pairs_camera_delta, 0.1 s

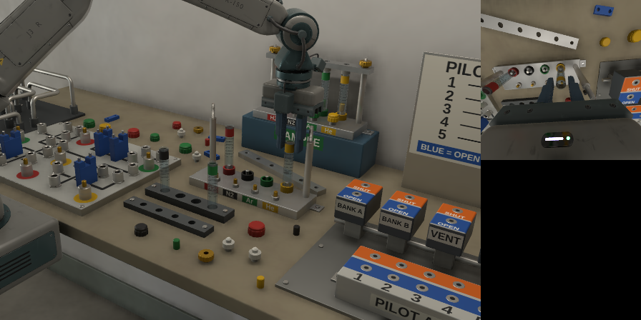R 98 -32 1060, -2 91 40, 84 23 -50, 29. Base. Camera 1369, 3 -92 -40

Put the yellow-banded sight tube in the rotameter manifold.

position x=+0 y=+0 z=+0 grip=+5 | base forward=+0 left=+0 turn_left=+0.0
